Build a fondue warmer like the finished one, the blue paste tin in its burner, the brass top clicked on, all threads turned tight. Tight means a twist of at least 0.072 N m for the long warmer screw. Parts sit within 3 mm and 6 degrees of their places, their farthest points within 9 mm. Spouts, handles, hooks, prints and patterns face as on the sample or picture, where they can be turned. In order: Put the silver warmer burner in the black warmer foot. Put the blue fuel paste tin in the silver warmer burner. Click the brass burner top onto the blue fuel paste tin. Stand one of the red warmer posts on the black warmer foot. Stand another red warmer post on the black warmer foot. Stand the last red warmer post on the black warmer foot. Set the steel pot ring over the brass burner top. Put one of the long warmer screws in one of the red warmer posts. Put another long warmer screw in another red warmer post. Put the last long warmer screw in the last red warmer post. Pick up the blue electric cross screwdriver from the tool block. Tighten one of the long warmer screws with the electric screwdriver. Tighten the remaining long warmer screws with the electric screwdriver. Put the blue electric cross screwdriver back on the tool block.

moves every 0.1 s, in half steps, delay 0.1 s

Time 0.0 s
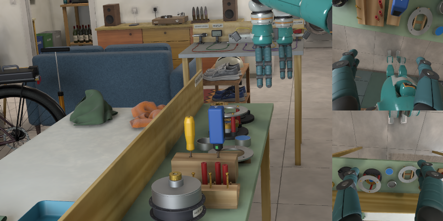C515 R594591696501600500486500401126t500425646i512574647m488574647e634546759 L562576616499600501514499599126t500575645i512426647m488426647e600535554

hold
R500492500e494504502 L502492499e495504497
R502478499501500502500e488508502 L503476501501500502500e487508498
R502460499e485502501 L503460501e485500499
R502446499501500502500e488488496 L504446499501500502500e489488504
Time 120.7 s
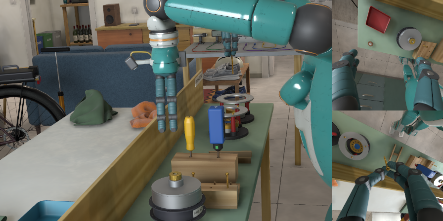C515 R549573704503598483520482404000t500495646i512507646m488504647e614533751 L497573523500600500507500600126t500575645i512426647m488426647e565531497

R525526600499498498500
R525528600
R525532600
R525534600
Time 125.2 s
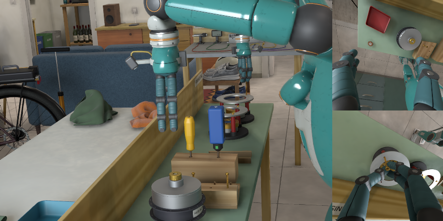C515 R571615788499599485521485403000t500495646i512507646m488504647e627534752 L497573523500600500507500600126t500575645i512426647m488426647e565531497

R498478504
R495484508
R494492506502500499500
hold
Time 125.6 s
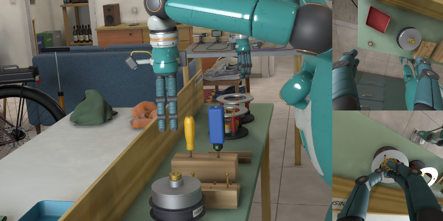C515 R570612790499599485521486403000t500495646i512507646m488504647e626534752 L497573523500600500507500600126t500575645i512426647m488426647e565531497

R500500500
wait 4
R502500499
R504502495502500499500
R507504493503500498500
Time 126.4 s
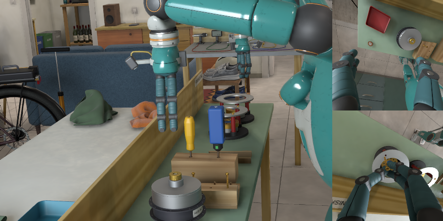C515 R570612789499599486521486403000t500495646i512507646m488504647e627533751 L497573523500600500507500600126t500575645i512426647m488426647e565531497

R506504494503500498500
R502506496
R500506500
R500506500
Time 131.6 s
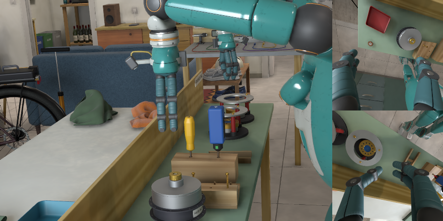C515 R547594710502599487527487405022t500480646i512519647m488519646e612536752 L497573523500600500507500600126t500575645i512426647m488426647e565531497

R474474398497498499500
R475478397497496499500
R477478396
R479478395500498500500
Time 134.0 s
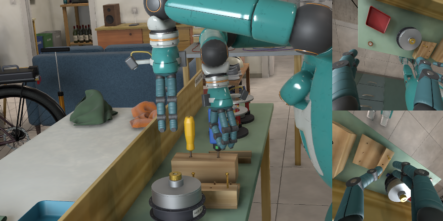C515 R531617583506599486537485408022t500480646i512519647m488519646e540556665 L497573523500600500507500600126t500575645i512426647m488426647e565531497

R502550480e502522480
R499524491498500501500
hold
R500500500
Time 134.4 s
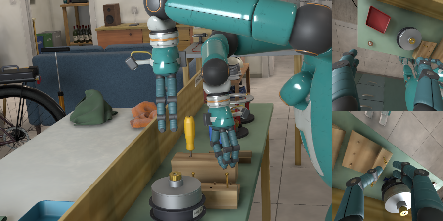C515 R531624580506599486537485408022t500480646i512519647m488519646e540559662 L497573523500600500507500600126t500575645i512426647m488426647e565531496

hold
hold
R500514500
R499528503499500498500
R499534503
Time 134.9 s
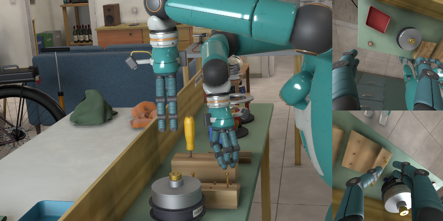C515 R531626580506599486537484408022t500480646i512519647m488519646e540561663 L497573523500600500507500600126t500575645i512426647m488426647e565531496

R498534501
R500530500
R500524500
hold
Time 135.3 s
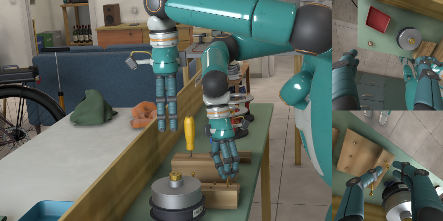C515 R531633580506599485537484408022t500480646i512519647m488519646e540565662 L497573523500600500507500600126t500575645i512426647m488426647e565531496

R500504500
Rt500505500i500496500m500496500
Ri500495500m500495500
Rt500505500i500495500
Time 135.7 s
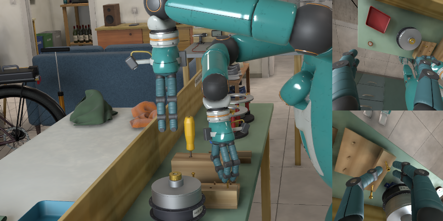C515 R531634580506599485537484408018t500482646i512517647m488517646e540565662 L497573523500600500507500600126t500575645i512426647m488426647e565531496

Rt500505500i500495500m500495500
Rt500505500i500495500m500495500
Rt500505500i500495500m500495500
Rt500505500i500495500m500495500
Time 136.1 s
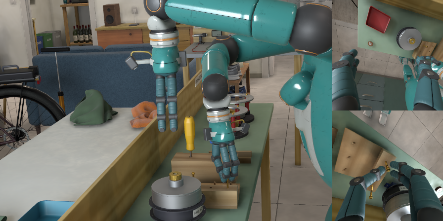C515 R531634580506599485537484408007t500488646i512512647m488512647e540565662 L497573523500600500507500600126t500575645i512426647m488426647e565531496

Rt500505500i500495500m500495500
Rt500505500i500495500m500495500
Rt500502499i500498499m500498499
Rt500503498i500497498m500498499
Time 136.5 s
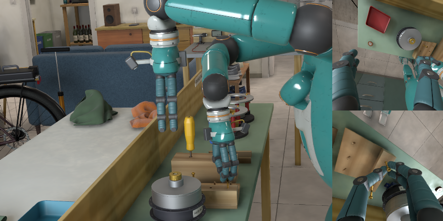C515 R531634580506599485537484408000t500493646i512508647m488506647e540565662 L497573523500600500507500600126t500575645i512426647m488426647e565531496

hold
Rt500504499i500496499m500498500
R500496500
R500482500
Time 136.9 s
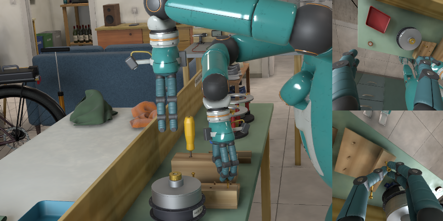C515 R531634580506599485537484408000t500494645i512507647m488505646e540565662 L497573523500600500507500600126t500575645i512426647m488426647e565531497

R500466500
R500454500
R499444503
R502428511500502500500e499454513
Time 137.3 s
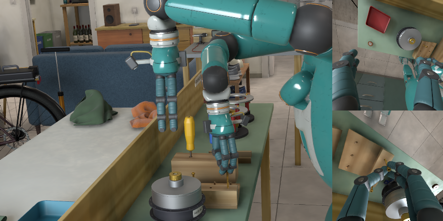C515 R531626580506599485537484408000t500494646i512507647m488505646e540560663 L497573523500600500507500600126t500575645i512426647m488426647e565531496

R504416521499504498500e499446524
R501404532499508498500
R503404543502510499500
R505402553500512500500
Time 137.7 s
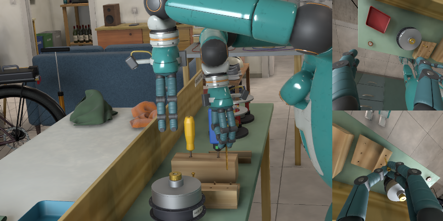C515 R531607586506599484532483407000t500494646i512507647m488505646e540548671 L497573523500600500507500600126t500575645i512426647m488426647e565531497

R507408560500514500500i500495498
R506414570500518500500
R507422578499520498500e518454574
R508432587499520498500e522458580
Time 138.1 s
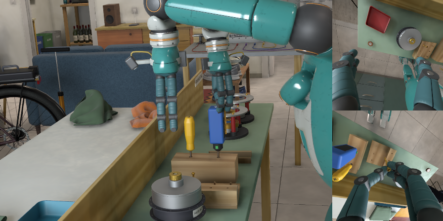C515 R532587600503599484521483404000t500494646i512507647m488505646e542538686 L497573523500600500507500600126t500575645i512426647m488426647e565531497

R510442591502520499500e527466584
R510450598502524499500
R509454601500524500500
R510466605500524500500
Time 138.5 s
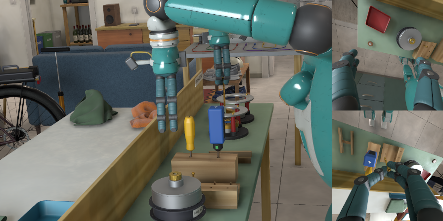C515 R534574621501599483504483402000t500494646i512507647m488505646e550532706 L497573523500600500507500600126t500575645i512426647m488426647e565531496

R509476608502526499500
R510482610501526497500e562496591
R510486610499526498500e573496589
R511492611500526500500e578500583
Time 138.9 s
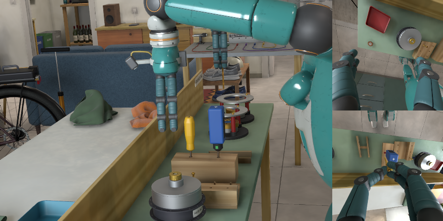C515 R536569644498598483485482403000t500494646i512507647m488505646e564531726 L497573523500600500507500600126t500575645i512426647m488426647e565531497

R511498611502526499500e581504576
R511504611502526499500
R510506610500526500500
R510510610500526500500
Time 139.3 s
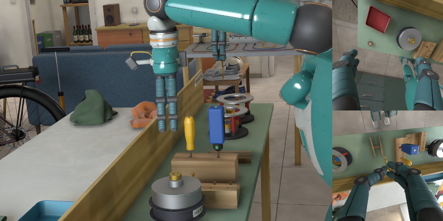C515 R538569669494598483466482408000t500494646i512507647m488505646e583532742 L497573523500600500507500600126t500575645i512426647m488426647e565531497

R509510601500524500500
R506508562502516499500
R502504522
hold
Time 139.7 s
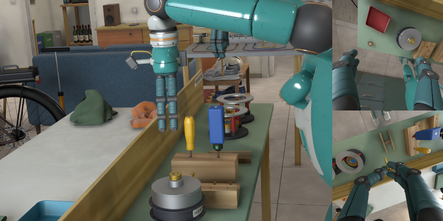C515 R540571686492598484453482414000t500494646i512507647m488505646e595533748 L497573523500600500507500600126t500575645i512426647m488426647e565531497

hold
hold
hold
R504508544500510500500
